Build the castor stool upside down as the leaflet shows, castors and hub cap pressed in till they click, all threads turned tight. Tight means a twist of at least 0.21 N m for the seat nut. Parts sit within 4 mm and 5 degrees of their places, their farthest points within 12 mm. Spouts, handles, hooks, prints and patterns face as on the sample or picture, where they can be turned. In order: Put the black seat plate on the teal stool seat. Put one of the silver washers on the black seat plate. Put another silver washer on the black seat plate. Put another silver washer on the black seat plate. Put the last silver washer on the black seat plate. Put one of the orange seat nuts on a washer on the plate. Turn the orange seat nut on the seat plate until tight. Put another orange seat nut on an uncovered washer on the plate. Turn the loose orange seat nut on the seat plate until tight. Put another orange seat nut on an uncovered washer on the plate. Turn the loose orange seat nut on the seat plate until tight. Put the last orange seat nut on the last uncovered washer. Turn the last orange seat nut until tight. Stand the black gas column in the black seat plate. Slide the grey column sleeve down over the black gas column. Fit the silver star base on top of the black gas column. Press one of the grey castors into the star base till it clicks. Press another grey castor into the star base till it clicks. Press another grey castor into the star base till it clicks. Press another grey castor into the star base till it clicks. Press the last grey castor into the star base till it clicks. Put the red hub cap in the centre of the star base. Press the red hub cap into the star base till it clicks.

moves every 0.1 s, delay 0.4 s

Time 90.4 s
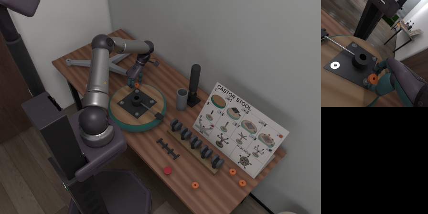C551 R469795533500600500429500429024t516525625i524564626m506565625r490543556l478542551e440696498

R500513499
R500510499
R500506499
hold
hold
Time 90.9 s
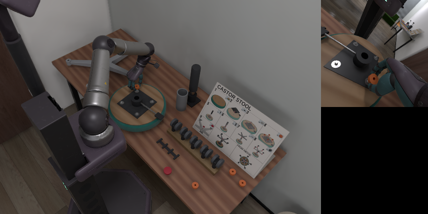C551 R470800533500600500429500429024t515525625i524564626m506565625r490543556l478542551e440699499

hold
R500502499
R500505499500501500500
R500505499500507500500
R500502499500515500500
R500501498501527500500
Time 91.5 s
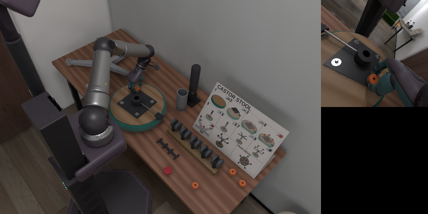C551 R470802533500600500429500429024t515525625i524564626m506565625r490543556l478542551e441700499

R499501499501535500500
R499501499500535500500
R500500499500529500500
R500500499500518500500
hold
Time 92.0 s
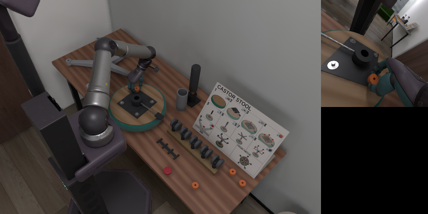C551 R470803533500600500417500445024t514525624i524564626m506565625r490543556l478542551e443699499

hold
hold
Rt503513497i499492498m499495499
Rt501505499i500497499m500498499
Rt500499500i500501500m500501500
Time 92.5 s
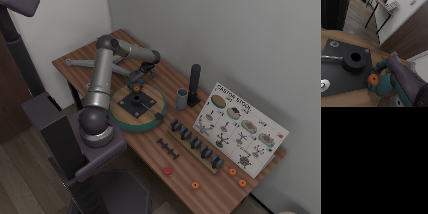C551 R469803533500600500404500473024t514525624i524563626m506565625r490543556l478542551e445696498

Rt500497500i500503500m500503500
Rt500495500i499505500m500505500
Rt500490500i500514500m500511500r500500503l501498502
Rt500494500i500511499m500508500r500499504l500499503
Rt500498500i500507499r500498507l501498506
Ri500501500r500499504
